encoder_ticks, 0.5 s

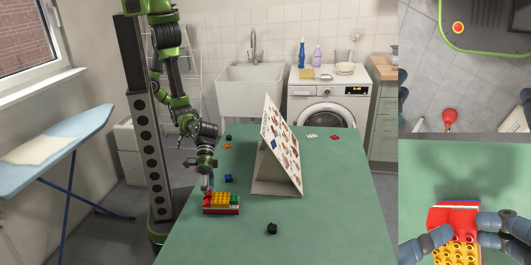R joints 75 7 99 -28 -58 -147, 162 -756 932, -6 -26 -96, 23 94 -27, 22, tips 0 -20 129, 12 19 130, -12 19 130. L joints 0 -29 79 0 -87 0, 104 219 614, 4 0 -100, -100 0 -4, 126, tips 0 75 145, 12 -74 147, -12 -74 147. Torso joints 695. Base. Camera 131 -1641 1627, 3 90 -44, 99 -9 -11
2901,2132,3173,1735,1394,375,22,0,-20,129,12,19,130,-12,19,130,2046,1716,2942,2050,1056,2045,126,0,75,145,12,-74,147,-12,-74,147,695,0,0,2048

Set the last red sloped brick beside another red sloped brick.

2888,2148,3154,1706,1370,377,7,0,-14,126,12,15,128,-12,14,129,2046,1716,2942,2050,1056,2046,126,0,75,145,12,-74,147,-12,-74,147,695,0,0,2048
